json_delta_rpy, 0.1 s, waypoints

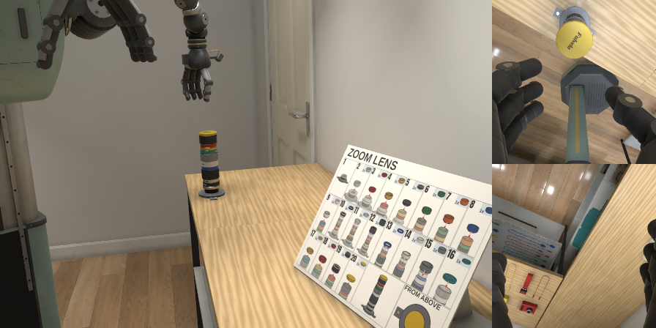R 515 45 1348, 0 0 -100, 0 100 0, 126, tips 0 -75 145, 23 74 147, 0 74 147, -23 74 147. L -129 658 1186, -1 -1 -100, 100 -8 -1, 59, tips 0 39 145, 23 -37 147, 0 -37 147, -23 -37 147. Base. Camera 1231 -270 1363, -75 61 -24, 64 77 -5

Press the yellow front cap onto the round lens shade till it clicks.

{"done": true}
